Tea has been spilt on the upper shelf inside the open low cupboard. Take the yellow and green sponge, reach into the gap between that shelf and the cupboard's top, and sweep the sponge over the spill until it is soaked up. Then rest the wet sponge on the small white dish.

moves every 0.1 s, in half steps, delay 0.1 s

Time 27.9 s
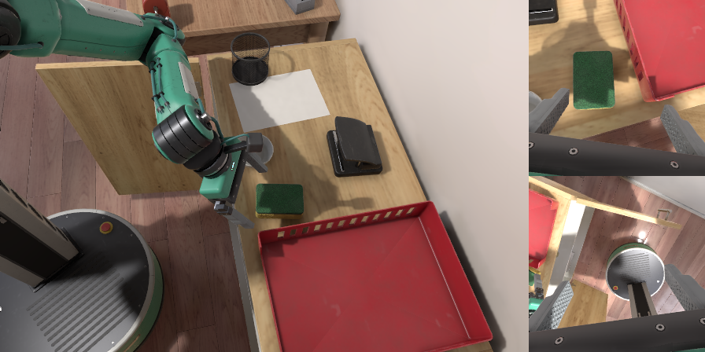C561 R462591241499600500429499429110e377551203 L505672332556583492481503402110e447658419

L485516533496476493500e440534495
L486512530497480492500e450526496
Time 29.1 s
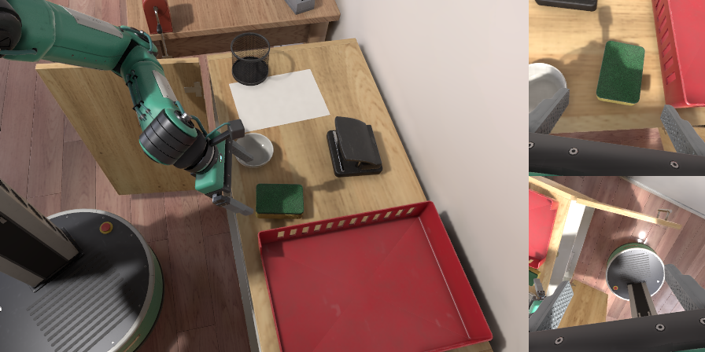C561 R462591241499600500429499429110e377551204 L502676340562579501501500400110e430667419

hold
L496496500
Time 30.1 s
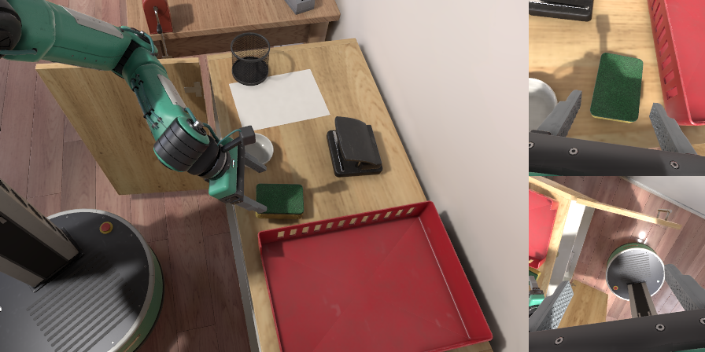C561 R462591241499600500429499429110e377551204 L510681339567574500500500400082e430667418

L538544497501502490500
L524544497e498502497
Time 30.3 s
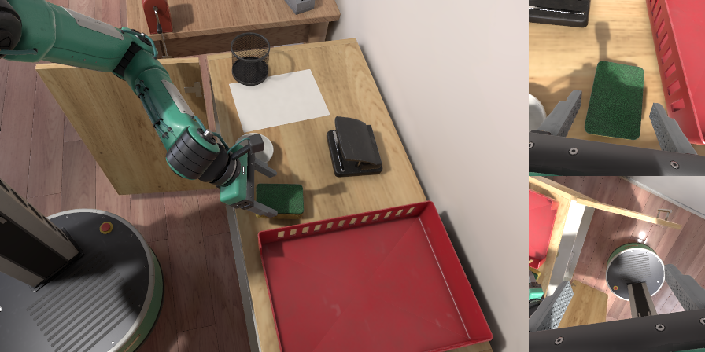C561 R462591241499600500429499429110e377551204 L516686339570572500499500400082e430667418

L511536498e499502498
L506524501
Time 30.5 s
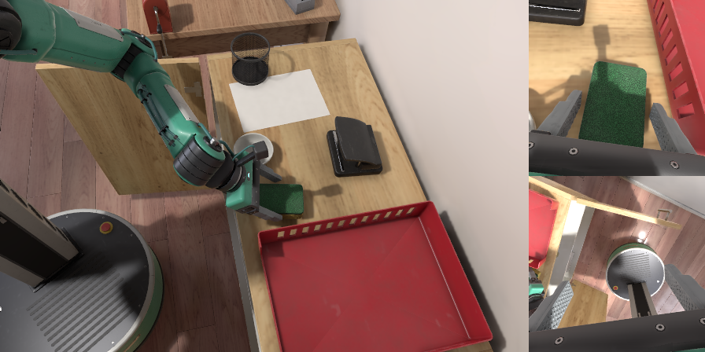C561 R462591241499600500429499429110e377551204 L518690339571571500499500400082e429668417

L500512500
hold
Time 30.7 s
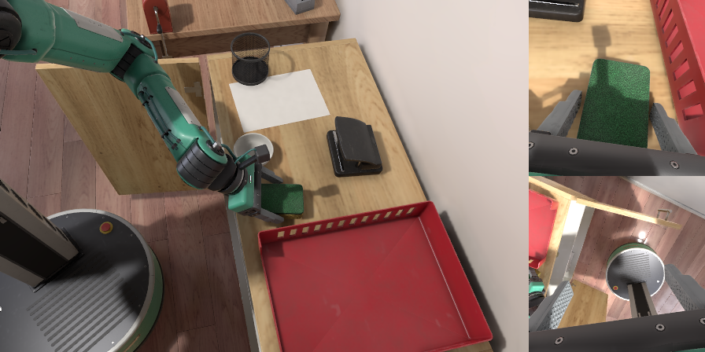C561 R462591241499600500429499429110e377551203 L519693339571571500499500400082e429668417

hold
L497496499500500500476
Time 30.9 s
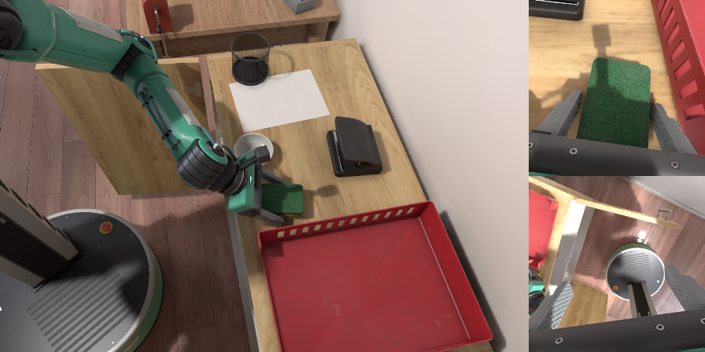C561 R462591241499600500429499429110e377551204 L519693339571571500499500400082e429668417

hold
L498498501
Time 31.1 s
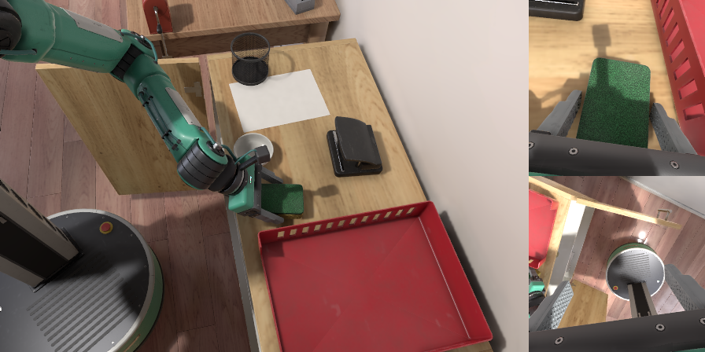C561 R462591241499600500429499429110e377551204 L519693339571571500499500400071e429668417

L497498502500500500495
hold
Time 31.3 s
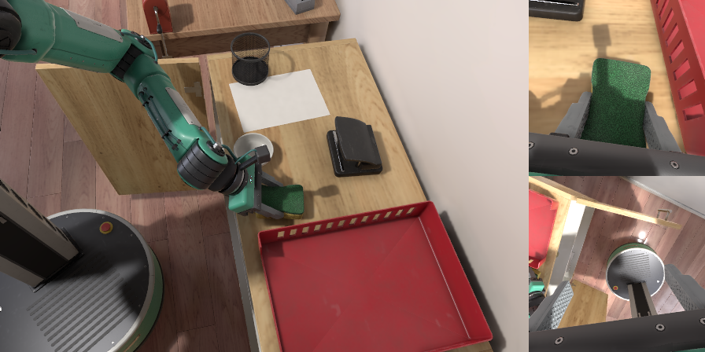C561 R462591241499600500429499429110e377551204 L519693339571571500499500400057e429668417

hold
L497498499
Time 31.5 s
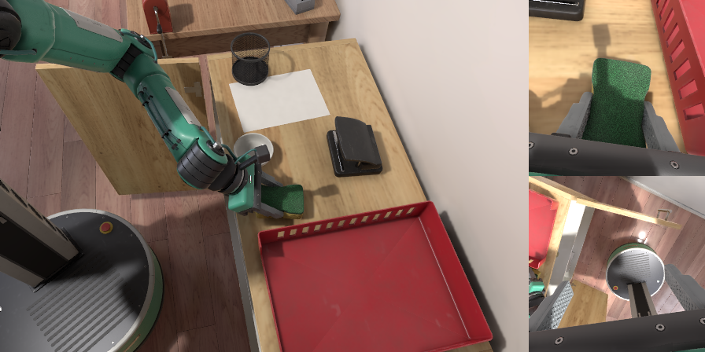C561 R462591241499600500429499429110e377551204 L518693339571571500499500400057e429668417

L494490499
L489480497
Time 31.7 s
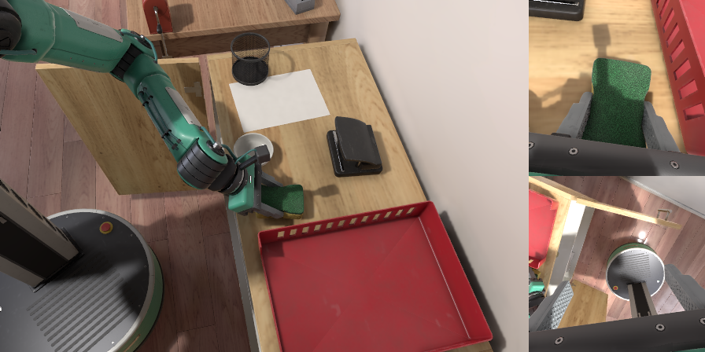C561 R462591241499600500429499429110e377551204 L518693339571571500499500400057e429668417

L476468496
L460462492
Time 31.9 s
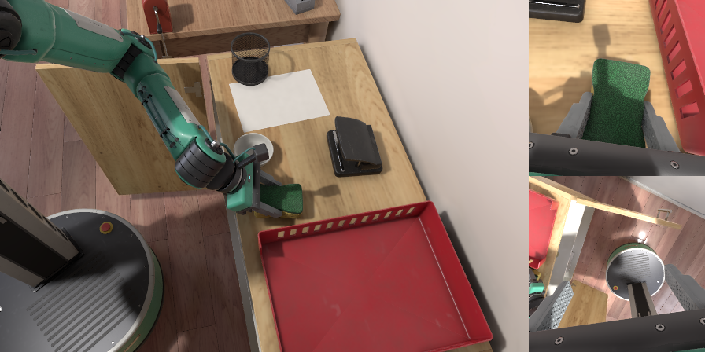C561 R462591241499600500429499429110e377551204 L517690339570571500499500400057e429668417

L446470489
L440482488
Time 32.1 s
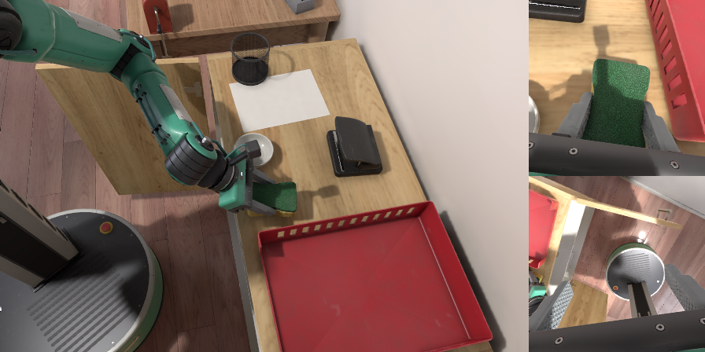C561 R462591241499600500429499429110e377551204 L513687338571571499499500400057e428668417

L450490491
L468494494
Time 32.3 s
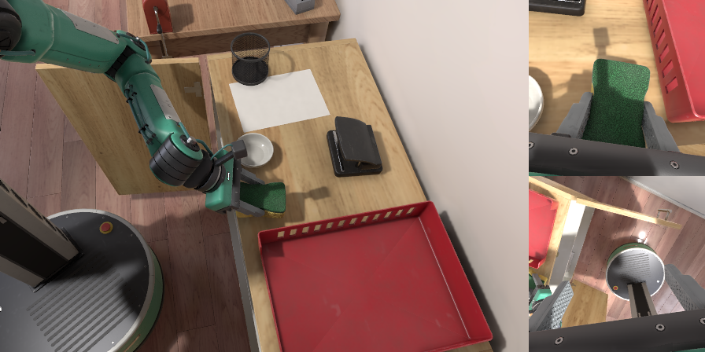C561 R461591240499600500429499429110e377551204 L506685336570571499499500400057e426669417

L485498498
L494498499
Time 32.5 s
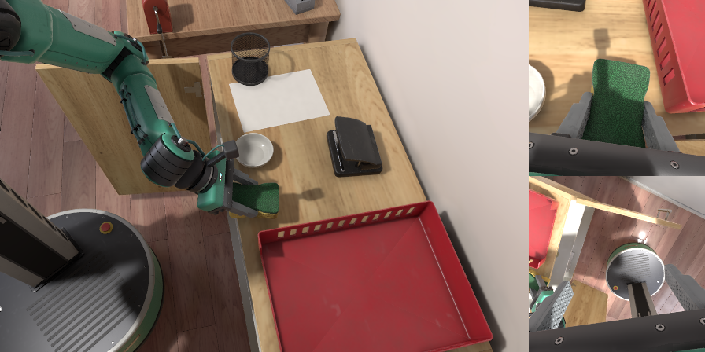C561 R461591241499600500429499429110e377551204 L504685336571571499499500400057e424670417

hold
hold
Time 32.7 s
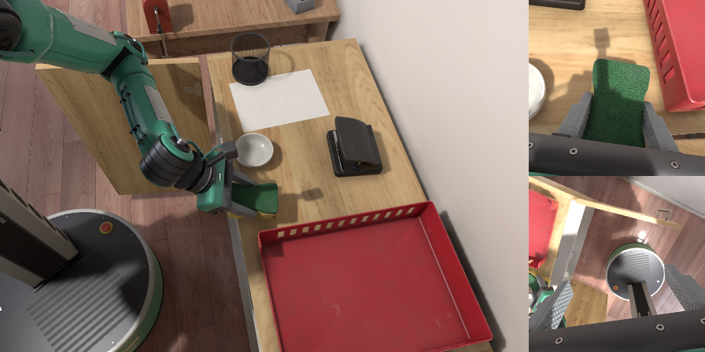C561 R462591241499600500429499429110e378551204 L504685336570571500499500400057e424670417

hold
L487496494499502498500e504498502
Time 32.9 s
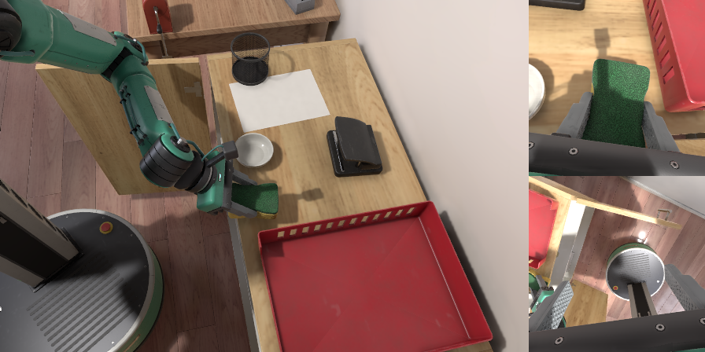C561 R462591241499600500429499429110e378551204 L504685336570571500499500400057e424670417

L474496485499504498500
L453494473499508498500
